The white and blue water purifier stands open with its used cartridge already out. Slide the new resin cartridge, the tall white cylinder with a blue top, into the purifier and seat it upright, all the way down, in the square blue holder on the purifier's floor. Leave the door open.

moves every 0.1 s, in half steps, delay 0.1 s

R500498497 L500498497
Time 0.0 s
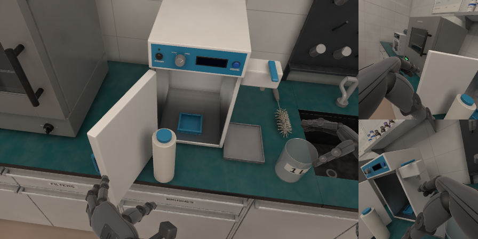C547 R596639361412547511501480598096t517487622i529606624m506607625r482607621e656697320 L476634317516559579593518467096t517513622i529394624m506393625r482393621e429645239

R500494497 L500494497
R500484494e503488495 L500486494e505484488
R499472493e505476488 L501474492e509470476
R501462492503500500500e504466480 L499464490503500500500e509458474
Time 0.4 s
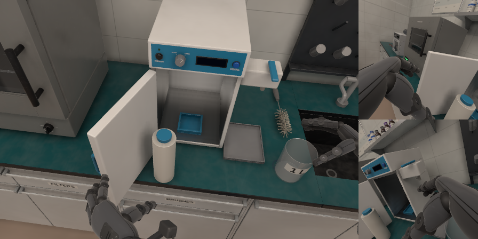C547 R596636360412547511501480598096t517487622i529606624m506607625r482607621e656694318 L476631316516559579593518467096t517513622i529394624m506393625r482393621e430642237

R500456494e501460480 L500458494e507448475
R502450496e500450482 L500450497e510440475
R502442496e498444483 L500442497e514438477
R500448497e497450484 L500448497e511442479
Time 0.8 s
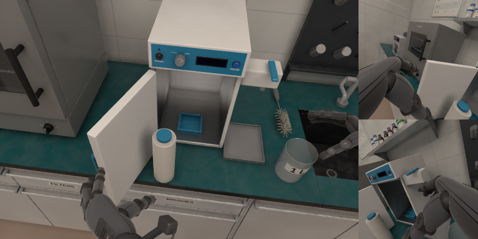C547 R596625359412547511501479598096t517487622i529606624m506607625r482607621e657683314 L476620315516558580593519467096t517513622i529394624m506393625r482393621e432631230

R500456497e497456484 L500456497e507446483
R500458500e497460484 L500458497e507446486
R502458499e497460484 L500458497e507446486
R500458497e497458484 L500458497e505446488
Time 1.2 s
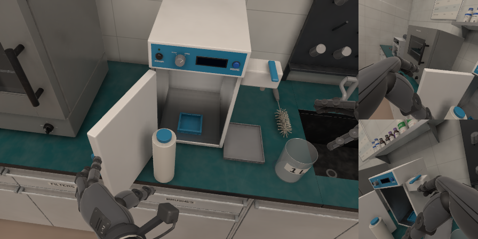C547 R596616359412547511501479598096t517487622i529606623m506607625r482607621e656673311 L476611315516558580593518467096t517513622i529394624m506393625r482393621e434619226

R500456497e497456484 L500456497e506444489
R502454499e495456486 L502454499e508442488
R502458499e495458486 L502456499e506444489
R500458497e497458487 L500458497e505446490
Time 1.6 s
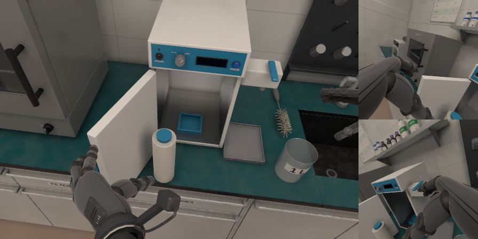C547 R596607359412547511501479598096t517487622i529606623m506607625r482607621e655663308 L476602316516558580593518467096t517513622i529394624m506393625r482393621e435607223

R502458499e497456487 L500458497e505446490
R502458499e495456488 L502456499e506444492
R500456497e495456488 L502454499e508444493
R500458500e495456488 L502456499e506446492
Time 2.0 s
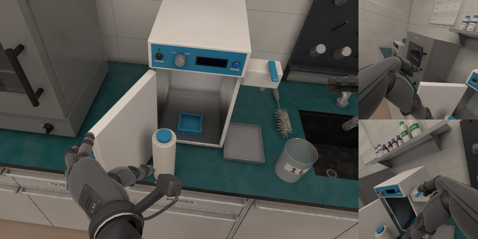C547 R596598359412547511501479598096t517487622i529606623m506607625r482607621e655653305 L476593316516558580593519468096t517513622i529394624m506393625r482393621e436596221

R500460500e495458488 L500460500e505448493
R500458500e495458488 L499460498e506448495
R502458499e494456490 L500458500e506446495
R502460499e494458490 L502458499500500500500e506446495
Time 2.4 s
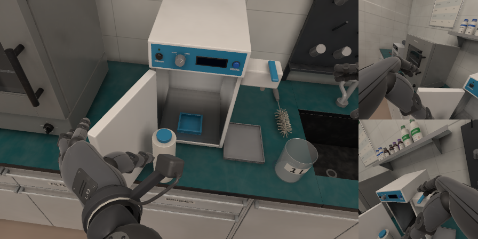C547 R596589360412547511501479598096t517487622i529606623m506607625r482607621e654643302 L476584316516558580593518467096t517513622i529394624m506393625r482393621e437585219

R502466499e496464490 L502466499e505448496
R500476500e498474491 L502474499e505458496
R500486500498500501500 L500486500e504474499
R500496500 L500494500
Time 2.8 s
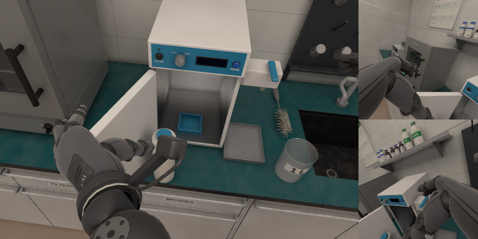C547 R596584360412547511501480598096t517487622i529606623m506607625r482607621e653638300 L476579317516559579593518467096t517513622i529394624m506393625r482393621e438576217

L500496500500500500500
hold
hold
hold
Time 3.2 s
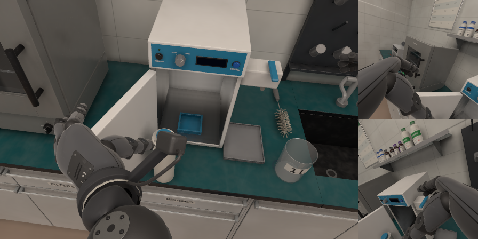C547 R596584361412547510501480598096t517487622i529606623m506607625r482607621e653638300 L476579317516559579593518467096t517513622i529394624m506393625r482393621e438576218

L497502500504504499500e482514513
L492508507506510498500e462532523
L486514515510518496500
L484518522513522497500
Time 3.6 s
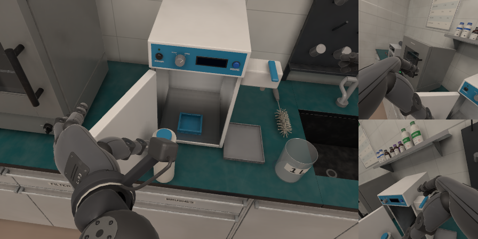C547 R596584361412547510501480598096t517487622i529606623m506607625r482607621e653638300 L475581319523555580590519461096t517513622i529394623m506393625r482393621e430583221

L484522530516526497500
L486524539519528494500
L491528545519528494500
L495528549517526495500
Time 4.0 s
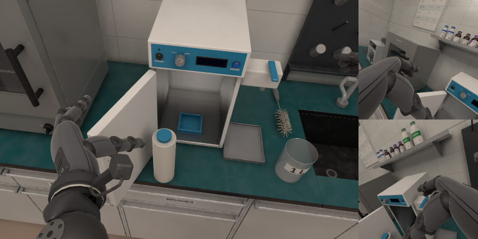C547 R596584361412547510501480598096t517487622i529606623m506607625r482607621e653638300 L472586328542543580581521446096t517513622i529394623m506393625r482393621e416604233

L508528557520522496500
L525532571523522496500
L539536572519516497500
L545534564513506497500
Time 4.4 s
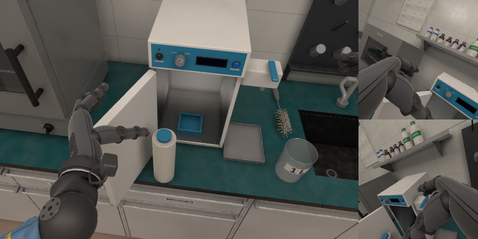C547 R596584360412547511501480598096t517487622i529606623m506607625r482607621e653638300 L478593343556530577572528437096t517513622i529394623m506393625r482393621e412619249

L547534557510500496500e520598647
L548536548507492496500
R502496496 L553534539505488496500
L559540534502484496500
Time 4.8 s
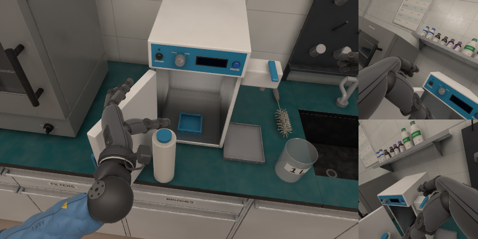C547 R596584361412547510501480598096t517487622i529606623m506607625r482607621e653638300 L488601354554525581575529441096t517513622i529394623m506393625r482393621e420640279

L562556531500474494500
L559570525496468493500
L549578513492466491500e591548580
L532574504491468492500e573538553
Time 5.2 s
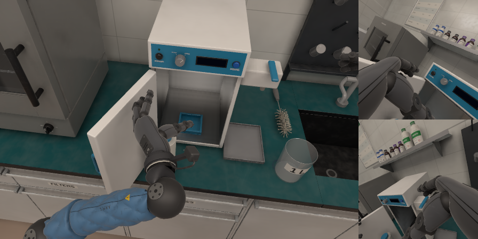C547 R596584361412547510501480598096t517487622i529606623m506607625r482607621e653638300 L499616361536525590588523458096t517513622i529394623m506393625r482393621e439652301

L516554497493476495500e545526530
L513532497497488497500e553558515
L505524496497492497500e589620499
L495530497495488497500e587618487
